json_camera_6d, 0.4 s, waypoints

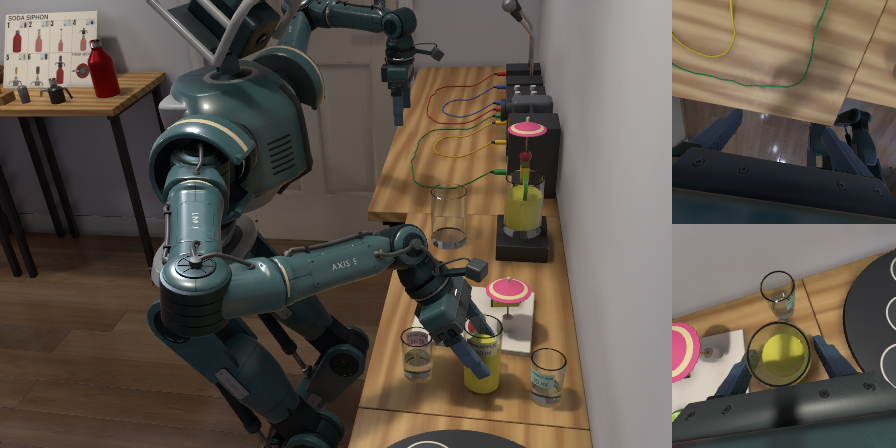R 221 190 1004, 62 75 22, -28 48 -83, 79. L 160 -270 1604, 8 87 49, -23 49 -84, 110. Base. Camera 742, -8 -87 -49
{"right": {"position": [0.221, 0.190, 1.004], "rotation": [0.731, -0.452, -0.511, -0.283, 0.481, -0.830], "gripper": 0.079}, "left": {"position": [0.160, -0.270, 1.604], "rotation": [0.968, 0.045, -0.245, -0.235, 0.492, -0.838], "gripper": 0.110}, "base": [0.000, 0.000, 0.000]}

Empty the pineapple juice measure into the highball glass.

{"right": {"position": [0.222, 0.190, 1.004], "rotation": [0.731, -0.452, -0.511, -0.283, 0.481, -0.830], "gripper": 0.046}, "left": {"position": [0.160, -0.270, 1.604], "rotation": [0.968, 0.045, -0.245, -0.235, 0.492, -0.838], "gripper": 0.110}, "base": [0.000, 0.000, 0.000]}
